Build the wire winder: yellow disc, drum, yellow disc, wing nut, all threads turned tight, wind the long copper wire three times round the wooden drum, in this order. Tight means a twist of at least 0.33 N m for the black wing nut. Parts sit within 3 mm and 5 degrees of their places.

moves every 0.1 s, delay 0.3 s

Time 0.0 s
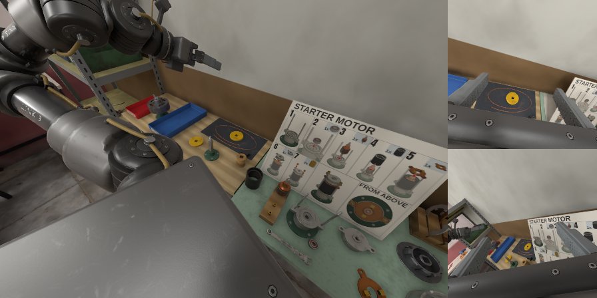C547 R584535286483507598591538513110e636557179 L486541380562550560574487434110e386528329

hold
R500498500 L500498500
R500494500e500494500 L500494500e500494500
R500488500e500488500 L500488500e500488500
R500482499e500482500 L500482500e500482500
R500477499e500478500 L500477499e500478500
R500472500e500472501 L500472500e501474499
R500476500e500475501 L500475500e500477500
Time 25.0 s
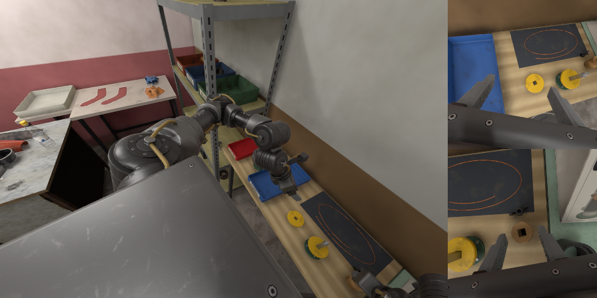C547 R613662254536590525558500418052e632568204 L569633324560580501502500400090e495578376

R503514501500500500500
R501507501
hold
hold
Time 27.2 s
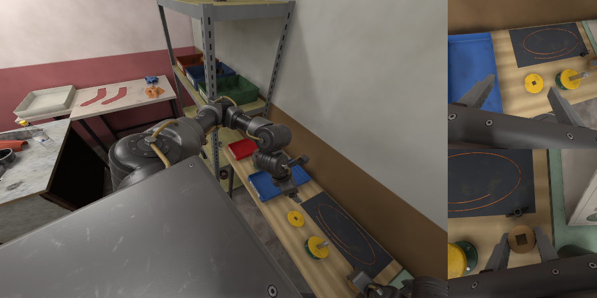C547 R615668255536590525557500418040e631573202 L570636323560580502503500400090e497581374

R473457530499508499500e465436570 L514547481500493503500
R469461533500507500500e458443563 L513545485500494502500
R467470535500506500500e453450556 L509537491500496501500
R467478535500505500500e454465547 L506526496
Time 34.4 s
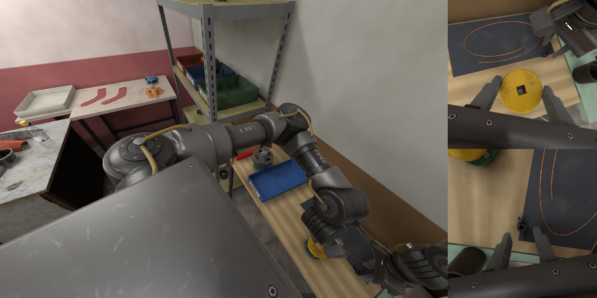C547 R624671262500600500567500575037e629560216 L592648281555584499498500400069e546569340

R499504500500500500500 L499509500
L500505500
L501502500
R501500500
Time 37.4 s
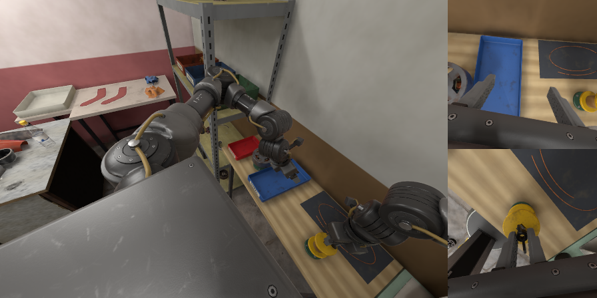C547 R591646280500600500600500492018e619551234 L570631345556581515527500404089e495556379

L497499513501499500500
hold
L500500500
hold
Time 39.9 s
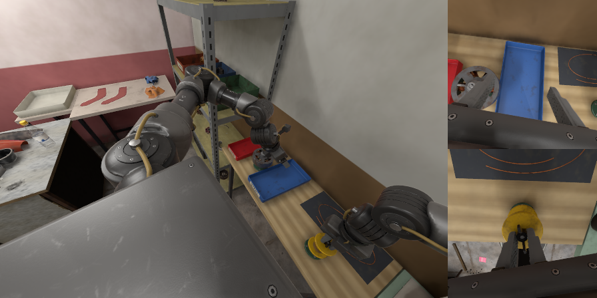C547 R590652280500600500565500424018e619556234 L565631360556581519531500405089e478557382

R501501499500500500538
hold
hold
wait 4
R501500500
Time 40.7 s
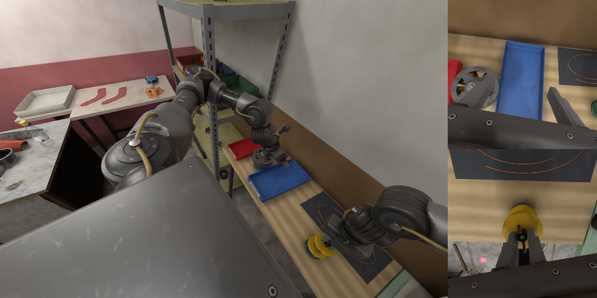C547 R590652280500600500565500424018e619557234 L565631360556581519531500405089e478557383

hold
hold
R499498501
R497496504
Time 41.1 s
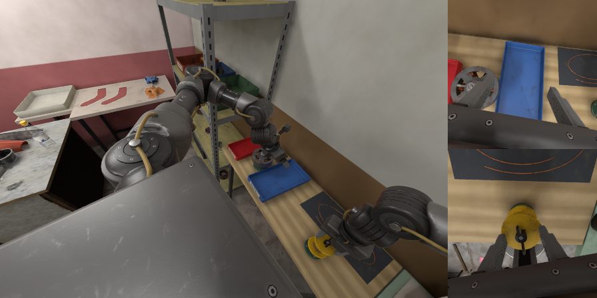C547 R590652280500600500565500424056e619557234 L565631360556581519531500405089e478557383

R495494506
R495493506
R494494503500499500500
R493497499500496500500
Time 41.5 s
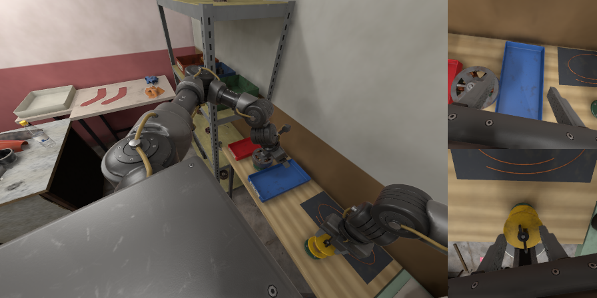C547 R589651281500600500565500424056e619556234 L565631360556581519531500405089e478557383

R488499495500492500500
R482500493500489500500
R479500497500488500500
R479501505500487500500
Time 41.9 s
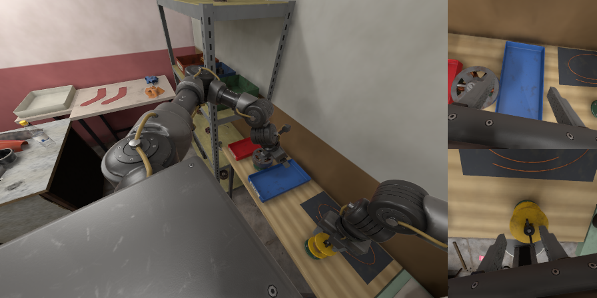C547 R587649282500600500568500426056e618555236 L565631360556581519531500405089e478557383

R485501512499486500500
R491500517500486500500
R500500518500487500500
R507500517500487500500
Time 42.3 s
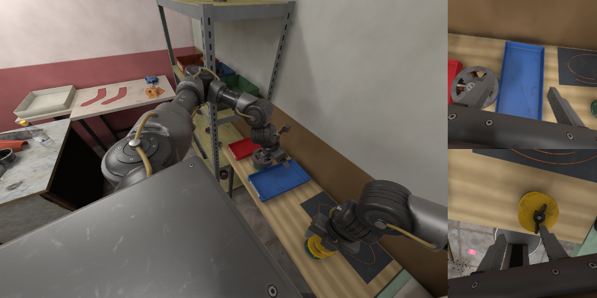C547 R579649282500600500579500439056e615555239 L565631360556581519531500405089e478557383

R513500513500486500500
R519500507501486500500
R521500497501487500500
R518500486500487500500
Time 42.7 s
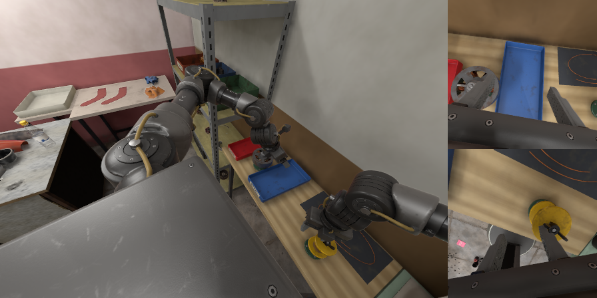C547 R580649288500600499589499455055e611554244 L565631360556581519531500405089e478557383

R514500479500486500500
R507500475500486500500
R500500474500487500500e510493486
R493500474500487499500
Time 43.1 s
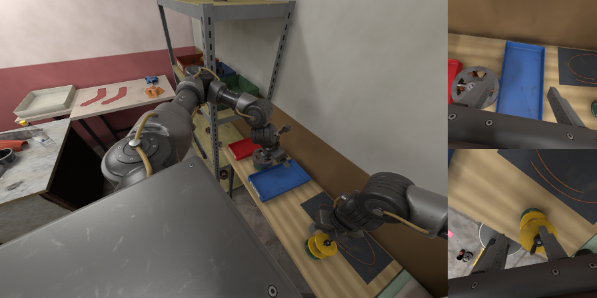C547 R587649286500600500596500473055e614552241 L565631360556581519531500405089e478557383

R487500478500487500500
R480500484499487500500
R479501494499487500500
R480501504499486500500
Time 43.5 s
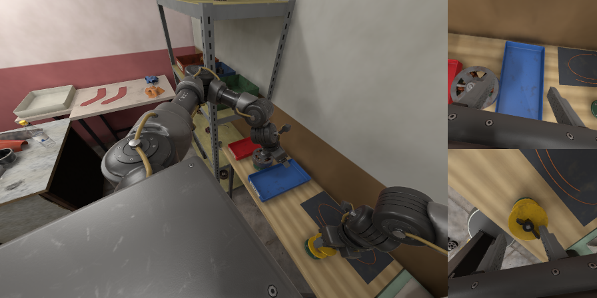C547 R586649277501600501600499491056e618549235 L565631360556581519531500405089e477557383

R484500512500486501500
R490500516500487501500
R497500517500487500500
R505500518500487500500
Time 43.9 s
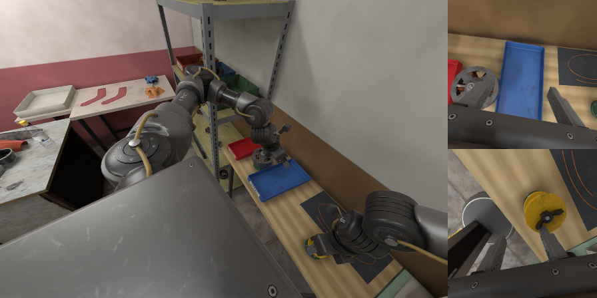C547 R578649275501600500599499510056e616549238 L565631360556581519531500405089e478557383

R512500515500486500500
R520500508500486500500 L500500500
R523500499501487500500
R523500490501487500500
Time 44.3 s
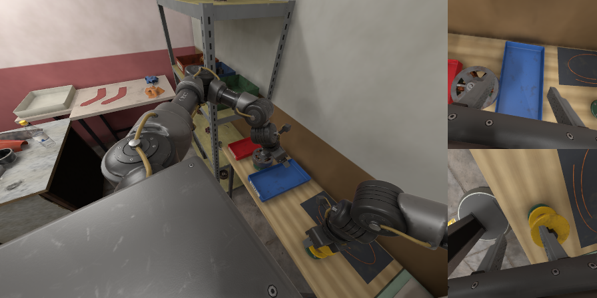C547 R578649282500600499596500528055e613549243 L565631360556581519531500405089e478557383

R520500482501487500500
R515500478500487499500
R509500475500487499500
R501500474500487500500
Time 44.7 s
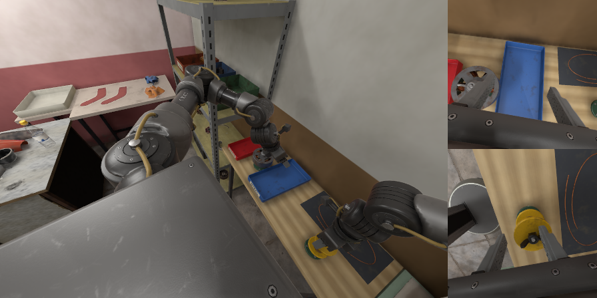C547 R586649281500600500589500546055e615547239 L565631360556581519531500405089e478557383

R493500477500487500500
R485500485499487500500e498494503
R481500494499486500500e493497510
R481500502500486500500e491498513
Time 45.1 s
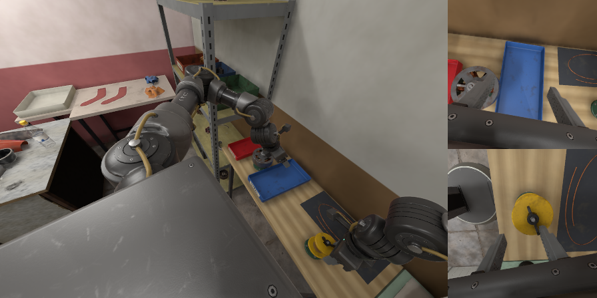C547 R589649271500600501579500562056e620546232 L565631360556581519531500405089e478557383

R484501508500487500500
R488499514500487500500
R494500517500487501500
R503500520500486500500
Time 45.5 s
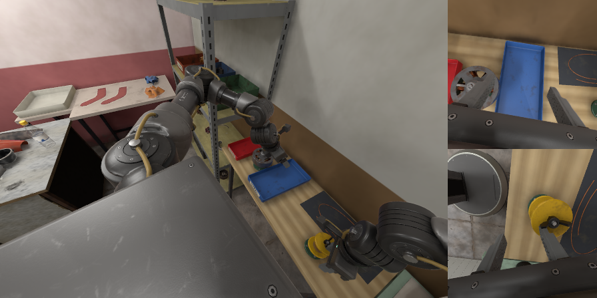C547 R582650270501600500564499577056e617545236 L565631360556581519531500405089e478557383

R513500517500486500500
R520500511500487500500
R522500504501489500500
R519500498501491500500
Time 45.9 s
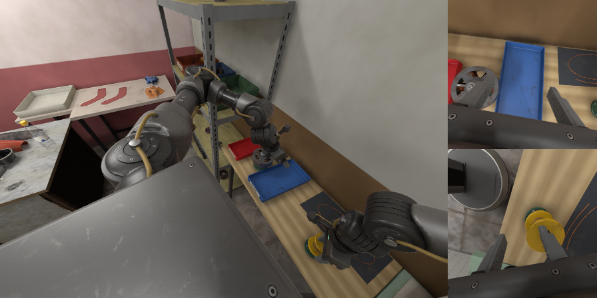C547 R581650276501600500550500587055e615545240 L565631360556581519531500405089e478557383

R513500496500494500500
hold
hold
hold
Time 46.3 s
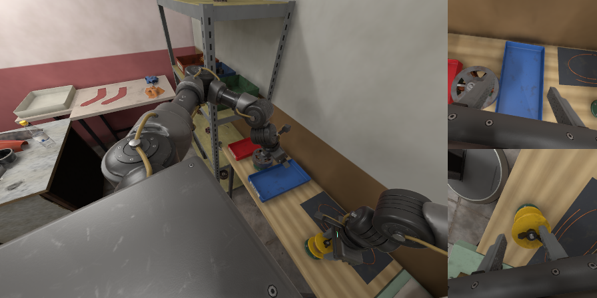C547 R588650277500600500536500593055e616544238 L565631360556581519531500405089e478557383

R503500498500503499500
R506500496500505500500
R509500492500509500500
R509500487500511500500
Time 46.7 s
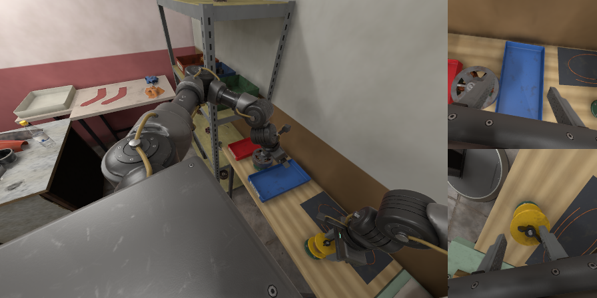C547 R589650277500600500536500593056e617543237 L565631360556581519531500405089e478557383

R504500482500513500500
R496500480500513500500
R486500484500513500500
R478500490500513500500
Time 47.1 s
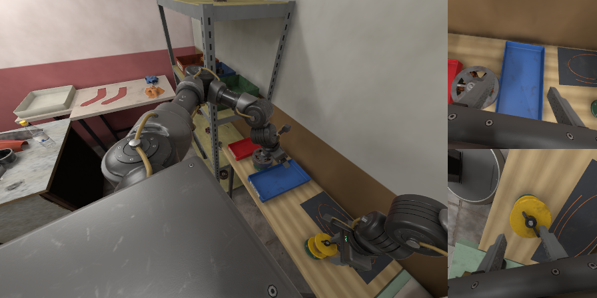C547 R592650274500600500547500588056e619544234 L565631360556581519531500405089e478557383

R475500499500513500500
R475500506500513500500
R479500513500512500500
R483500518500512500500
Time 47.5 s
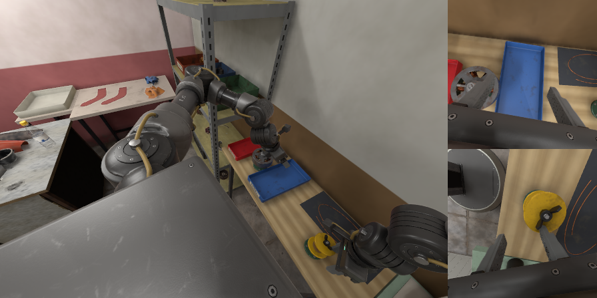C547 R586650268500600500563500578056e620545231 L565631360556581519531500405089e477557383

R489500523500512500500
R496500526500513500500
R506500524500513501500
R515500518500512500500
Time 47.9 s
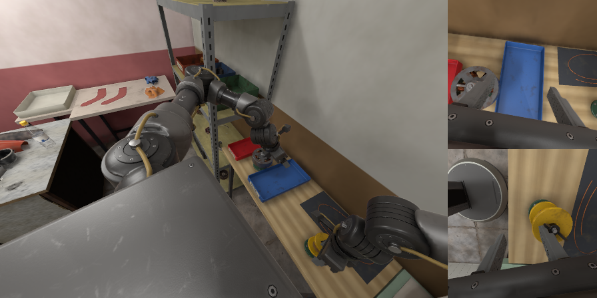C547 R579650274501600500576500565055e616547238 L565631360556581519531500405089e478557383

R520500509501512500500
R521500501501512500500e507498491
R518500492500513500500
R514500487500513499500
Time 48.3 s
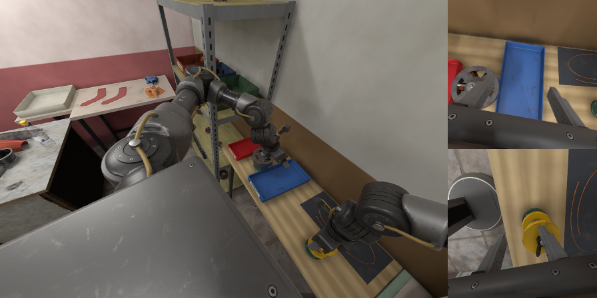C547 R582650282500600499586500551055e614548242 L565631360556581519531500405089e478557383

R507501484500513499500
R501501483500512500500
R496500486500510500500
R494499491500508500484
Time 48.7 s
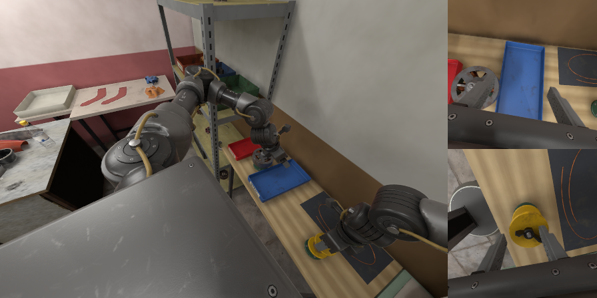C547 R588650279500600500594500535055e617548237 L565631360556581519531500405089e478557382

R498500500
R504500508
R508500513
R510501514500500500500
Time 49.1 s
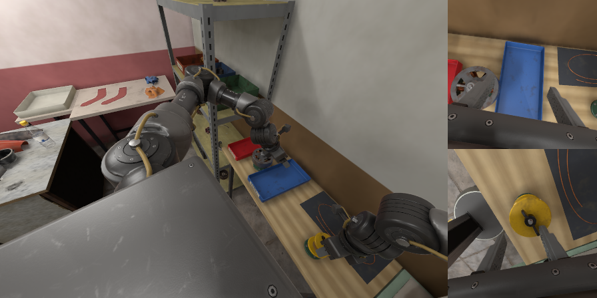C547 R587650275500600500598500522050e619549234 L565631360556581519531500405089e477557383

R508505511
R504508506
R501507502
hold
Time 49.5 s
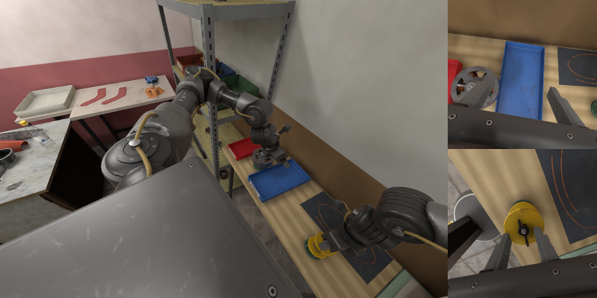C547 R590651279500600500598500521040e618549236 L565631360556581519531500405089e478557383

hold
hold
R500499500500503500500
R500499500500507500500
R500499499500508500500
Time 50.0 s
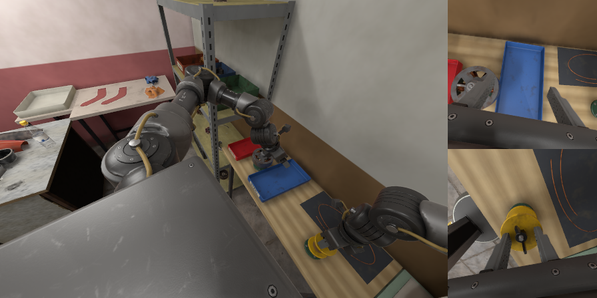C547 R591653280500600500598500521040e617551237 L565631360556581519531500405089e478557383

R500499499501508500460
hold
hold
hold
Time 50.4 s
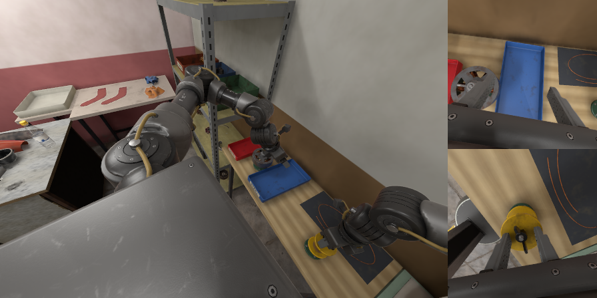C547 R591653280500600500599500513040e618551236 L565631360556581519531500405089e478557383

hold
hold
R502500500500502499500
R502500500500510500500
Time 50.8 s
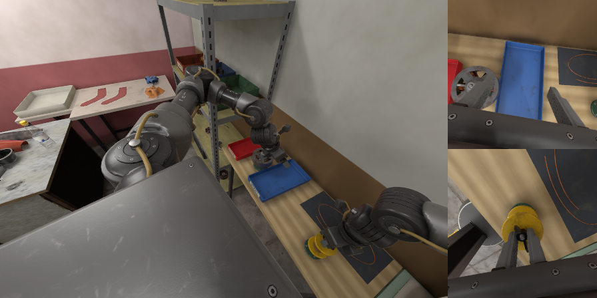C547 R590653280500600500599500510017e618552236 L565631360556581519531500405089e478557383

R502500500500521500500
R502500500500534500500
R502500500500545500500
R502500500500550500500e502508497
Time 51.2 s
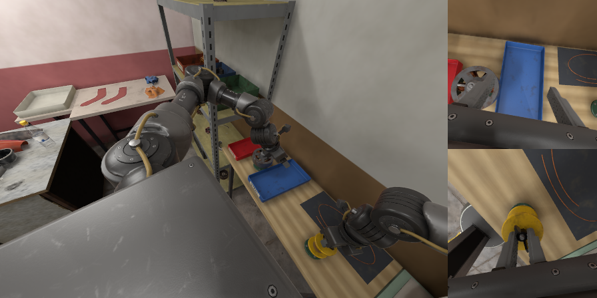C547 R590653280500600500600500502017e618552235 L565631360556581519531500405089e478557383

R502500500500551500500
R503500500500552500500
R503500500500552500500e501508498
R503500499500551500500e500500501
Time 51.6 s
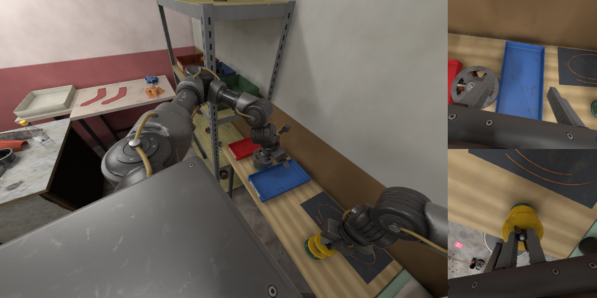C547 R590652280500600500583500445017e619555234 L565631360556581519531500405089e478557383

R502500499500550500500
R502500499499542500500
R502500499499531500500
R502500499500518499500
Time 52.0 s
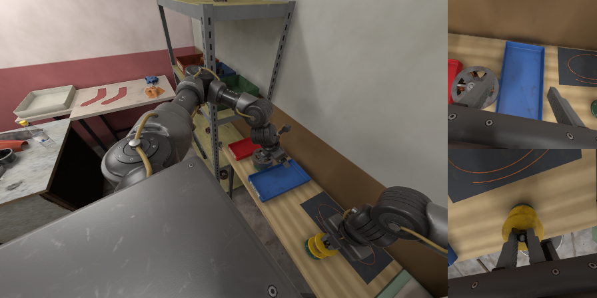C547 R590652281500600501528501404017e620558234 L565631360556581519531500405089e478557383

hold
hold
hold
R502500499500502500523 L506503492499498501460
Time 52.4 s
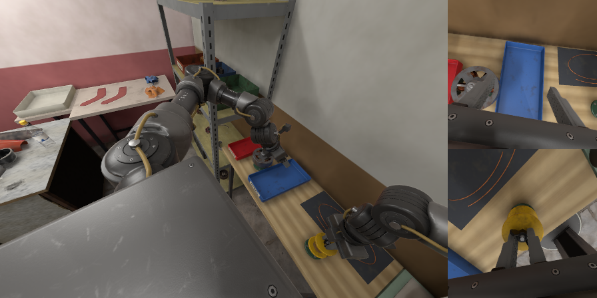C547 R590652280500600500494500400017e620559233 L565630360556581519531500405089e478557383

R502499499e500495500 L512507484499494502460
R502491499e500483501 L522513474498488505460
R504482499500503500500 L528517467496481508460
R515480500500507500500e504477496 L530519462494476510460e596491463
